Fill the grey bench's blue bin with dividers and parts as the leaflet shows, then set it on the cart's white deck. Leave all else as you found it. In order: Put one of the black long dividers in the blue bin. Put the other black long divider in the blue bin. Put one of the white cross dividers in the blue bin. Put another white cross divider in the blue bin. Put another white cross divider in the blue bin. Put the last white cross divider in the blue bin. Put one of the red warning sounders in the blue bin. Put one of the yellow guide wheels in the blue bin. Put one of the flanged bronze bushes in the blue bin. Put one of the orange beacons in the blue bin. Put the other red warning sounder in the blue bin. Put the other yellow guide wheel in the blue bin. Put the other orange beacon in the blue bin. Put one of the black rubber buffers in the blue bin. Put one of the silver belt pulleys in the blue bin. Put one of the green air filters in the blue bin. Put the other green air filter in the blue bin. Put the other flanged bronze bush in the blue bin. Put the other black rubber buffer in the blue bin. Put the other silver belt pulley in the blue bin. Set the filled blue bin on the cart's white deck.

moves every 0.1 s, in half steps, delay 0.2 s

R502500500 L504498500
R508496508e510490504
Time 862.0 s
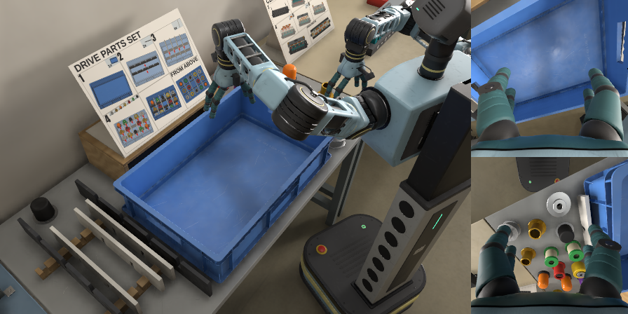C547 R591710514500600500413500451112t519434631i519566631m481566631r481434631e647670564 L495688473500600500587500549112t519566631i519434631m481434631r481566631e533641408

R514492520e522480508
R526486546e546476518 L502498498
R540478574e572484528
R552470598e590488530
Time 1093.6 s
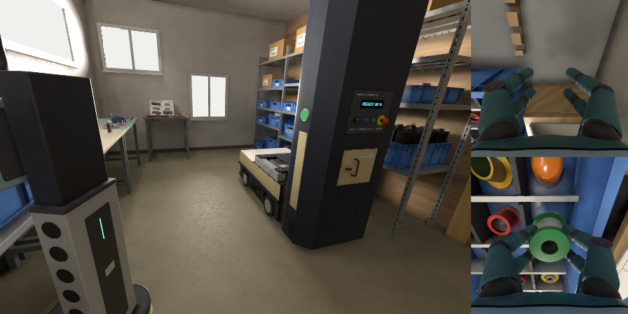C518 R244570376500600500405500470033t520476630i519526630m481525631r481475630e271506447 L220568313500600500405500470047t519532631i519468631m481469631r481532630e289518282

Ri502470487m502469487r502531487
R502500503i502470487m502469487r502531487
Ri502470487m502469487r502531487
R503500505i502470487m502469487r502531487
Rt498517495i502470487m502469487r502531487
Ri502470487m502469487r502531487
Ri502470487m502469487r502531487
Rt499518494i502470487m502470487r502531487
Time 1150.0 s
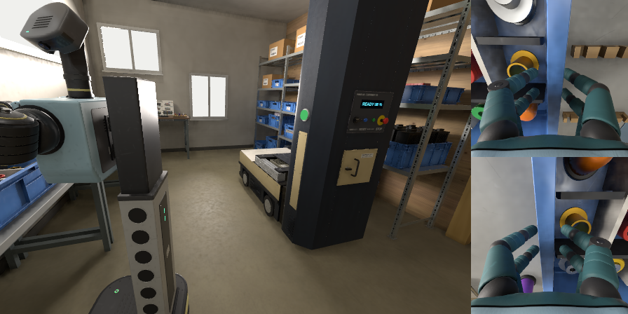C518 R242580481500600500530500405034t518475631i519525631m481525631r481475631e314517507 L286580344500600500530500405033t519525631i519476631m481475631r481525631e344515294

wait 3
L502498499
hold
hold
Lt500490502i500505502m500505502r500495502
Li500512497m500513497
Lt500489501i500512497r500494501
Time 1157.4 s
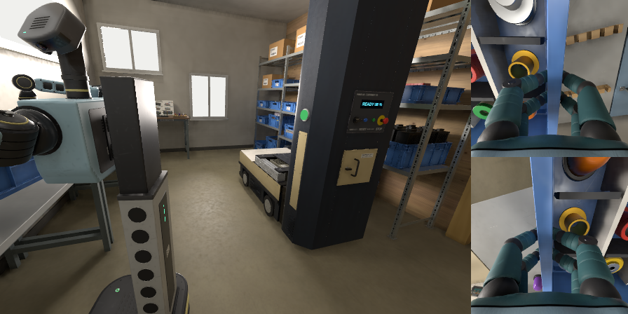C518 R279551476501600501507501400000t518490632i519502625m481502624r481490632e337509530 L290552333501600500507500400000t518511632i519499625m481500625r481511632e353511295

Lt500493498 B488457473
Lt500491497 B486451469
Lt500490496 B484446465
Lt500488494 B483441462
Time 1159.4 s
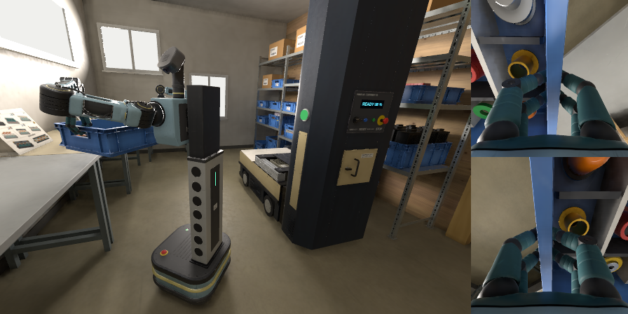C518 R369552629501600500460500409000t519491631i519501625m481502624r481490632e443509647 L311552498501600499459499409000t518510631i519498625m481499625r481511632e348511431

Lt500491497
hold
hold
hold
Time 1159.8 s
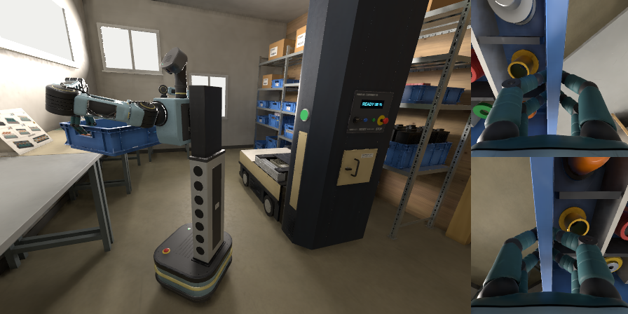C518 R370552630501600500459500409000t519491631i519502625m481502625r481490632e444509648 L311552499501600499459500409000t519510630i519498625m481499625r481511632e348511432

Lt500498500
Lt500497501
Lt500495501
Lt500493499r500496498
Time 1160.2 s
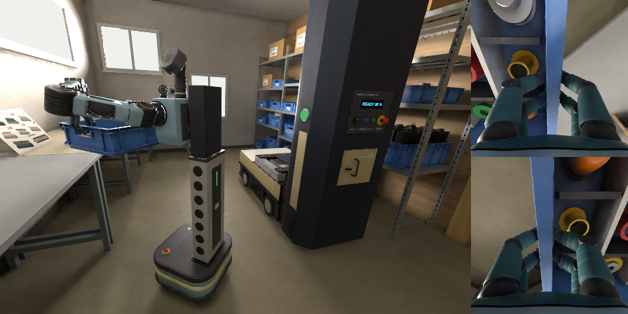C518 R370552630501600500459501409000t519492631i519502625m481502625r481490632e445509648 L311552499501600499459500409000t518510631i519498625m481499626r481511632e348511432

Lt500491497r500494497
Lt500490495r500494498
hold
R508478497500500500500 L508478497500500500500
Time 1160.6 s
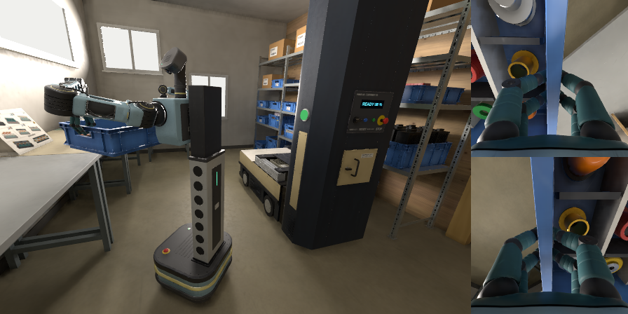C518 R370552630501600500459501409000t519491631i519502625m481502625r481490632e445509648 L311552499501600499459500409000t518509633i519498626m481499626r481511632e348511432

Lt500499498r500498499 B503498498
Lt500499497 B507495494
Lt500498496r500495498 B513490489
Lt500495495r500492497 B518486484
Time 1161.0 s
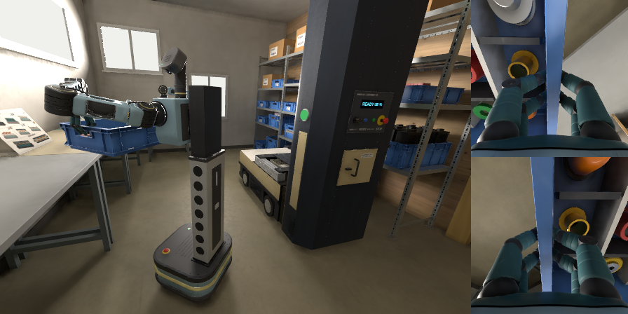C518 R371552630502600500459501409000t519491631i519502625m481502625r481490632e444509648 L311552499502600499458500409000t518509632i519498626m481498626r481510632e347511433

Rt499500500r500504499 Lt500492496r500488496 B523482479
R506478506t498501500r500506498 Lt500489496r500488495 B528479475
Rt497501500r500508497 B533475471
Rt498504498r500510496 B537472468
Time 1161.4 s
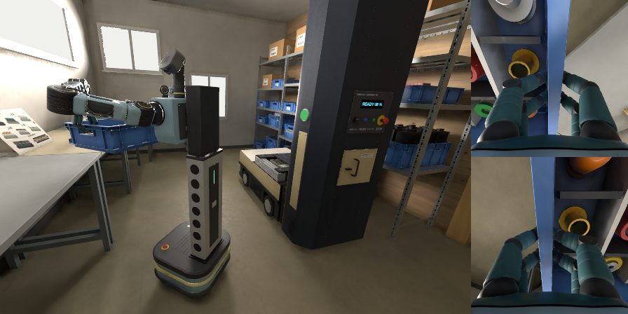C518 R371552642503600500455501411000t519491631i519502625m481502625r481490632e445509656 L306552514502600499454500411000t519511630i519499625m481499625r481511632e339511446

Rt499506498r500511496 Lt500497501r500497499 B540469464
Rt501508496r500512495 Lt500496501r500495498 B543466461
Lt500494501r500493497 B547463458
Lt500491499r500490496 B550461456
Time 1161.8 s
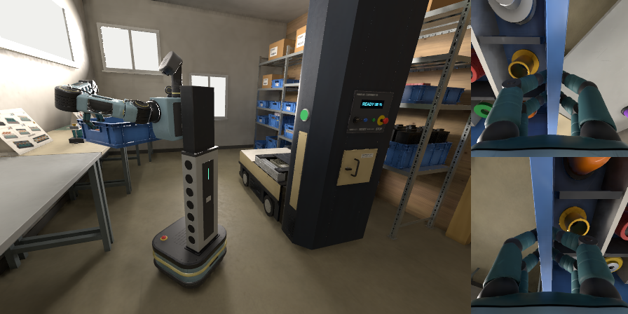C518 R374552665502600500446501416000t517490632i519502625m481502625r481490632e449509672 L296552544502600499446500416000t518510631i519499625m481499625r481511632e323511474

Rt502502499r500502499 Lt500489497r500488495 B552459453
Lt500487494r500488495 B554457452
Rt503504499r500504498 B555456451
Rt502506498r500506497 B556455450
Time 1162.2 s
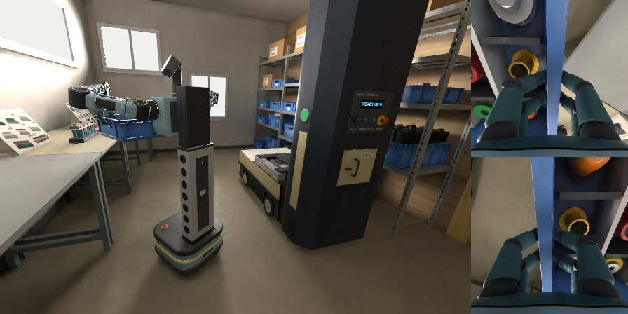C518 R383552702502600500434501425000t518490631i519502625m481502625r481490632e461509700 L288552595501600499433500425000t518509633i519498626m481498626r481510632e302511526

Rt501508497r500508496 Lt500500498r500498499 B556455449
Rt499510496r500510495 Lt500499496r500497498 B556455449
Lt500500497r500495498 B556455449
Lt500497495r500491496 B555456451
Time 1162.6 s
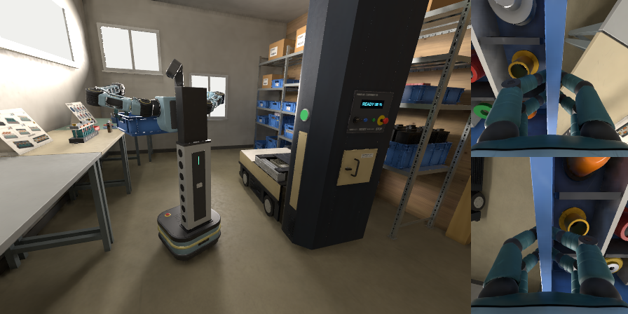C518 R396552733502600499425501434000t520490632i519502625m481502625r481490632e471509718 L287552639501600499424500435000t518509633i519497626m481498626r481510632e293511563

Rt499501499r500502500 Lt500493495r500488495 B553458452
Rt498502499r500503500 Lt500489496 B552459454
Rt498503498r500505500 B550461456
Rt498506497r500507498 B546463458
